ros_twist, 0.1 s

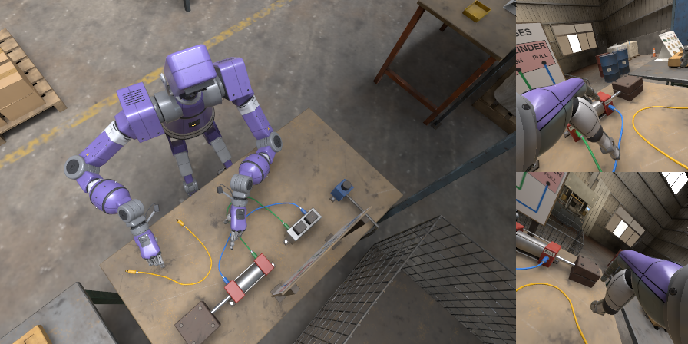R 531 -340 183, 41 0 -91, 91 0 41, 29, tips 15 17 124, 15 77 125, 6 44 74, -10 41 66. L 555 -67 163, 19 -44 -88, -94 19 -29, 72, tips 15 12 123, 15 -105 124, 6 -44 74, -10 -40 66. Base. Camera 805 -150 1404, -33 23 -92, 45 89 6

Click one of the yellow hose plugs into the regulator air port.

right_twist: {linear: {x: 0.000, y: 0.000, z: 0.000}, angular: {x: 0.00, y: 0.00, z: 0.00}}
right_gripper: {position: 0.029}
right_thumb: {thumb_x: 0.000, thumb_y: 0.000, thumb_z: 0.000}
right_index: {index_x: 0.000, index_y: 0.000, index_z: 0.000}
right_middle: {middle_x: 0.000, middle_y: 0.000, middle_z: 0.000}
right_ring: {ring_x: 0.000, ring_y: 0.000, ring_z: 0.000}
left_twist: {linear: {x: 0.000, y: 0.000, z: 0.000}, angular: {x: 0.00, y: 0.00, z: 0.00}}
left_gripper: {position: 0.072}
left_thumb: {thumb_x: 0.000, thumb_y: 0.000, thumb_z: 0.000}
left_index: {index_x: 0.000, index_y: 0.000, index_z: 0.000}
left_middle: {middle_x: 0.000, middle_y: 0.000, middle_z: 0.000}
left_ring: {ring_x: 0.000, ring_y: 0.000, ring_z: 0.000}
cmd_vel: {linear: {x: 0.026, y: -0.171}, angular: {z: -0.37}}
